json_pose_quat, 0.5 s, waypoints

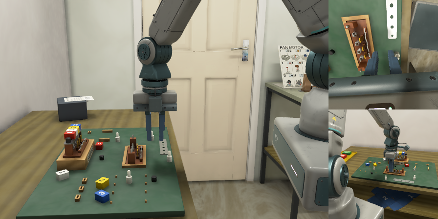R 494 -9 77, 0 0 -100, -98 -20 0, 20. Base. Camera 347 778 354, 15 -96 -25, -99 -15 0
{"arm": {"position": [0.494, -0.009, 0.077], "rotation": [0.002, -0.776, 0.631, 0.001], "gripper": 0.020}, "base": [0.000, 0.000, 0.000]}

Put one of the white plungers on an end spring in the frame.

{"arm": {"position": [0.454, 0.009, 0.074], "rotation": [-0.002, -0.777, 0.630, 0.000]}, "base": [0.001, 0.000, -0.001]}
